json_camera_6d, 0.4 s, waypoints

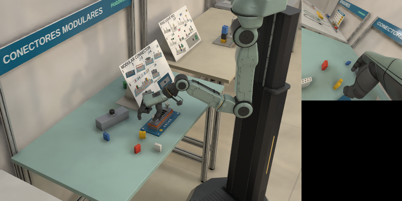R -18 90 2055, -24 80 56, -96 -12 -24, 36, tips 19 18 149, 20 94 150, 8 52 90, -13 48 79. Base. Camera 1335, -1 -84 -55
{"arm": {"position": [-0.018, 0.090, 2.055], "rotation": [0.122, 0.593, -0.796, -0.964, -0.120, -0.237], "gripper": 0.036, "thumb": [0.019, 0.018, 0.149], "index": [0.020, 0.094, 0.150], "middle": [0.008, 0.052, 0.090], "ring": [-0.013, 0.048, 0.079]}, "base": [0.000, 0.000, 0.000]}

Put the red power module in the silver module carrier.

{"arm": {"position": [-0.048, 0.145, 2.004], "rotation": [0.520, 0.593, -0.615, -0.833, 0.192, -0.519], "gripper": 0.036, "thumb": [0.019, 0.018, 0.149], "index": [0.020, 0.094, 0.150], "middle": [0.008, 0.052, 0.090], "ring": [-0.013, 0.048, 0.079]}, "base": [0.000, 0.000, 0.000]}
